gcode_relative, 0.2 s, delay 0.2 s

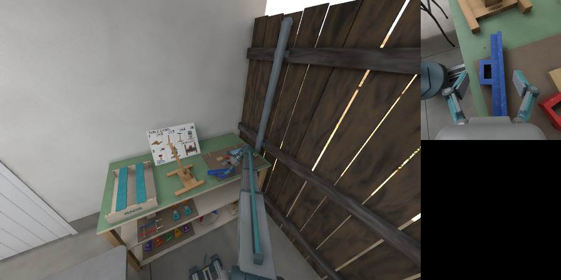R 693 -301 75, 20 67 -72, 96 -30 0, 86. Base. Camera 35 132 856, 75 -36 -55, -43 -90 0

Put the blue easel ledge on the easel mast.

G91 G1 X2.5 Y5.9 Z-11.0 A-0.2 B-0.4 C0.0 S86.0
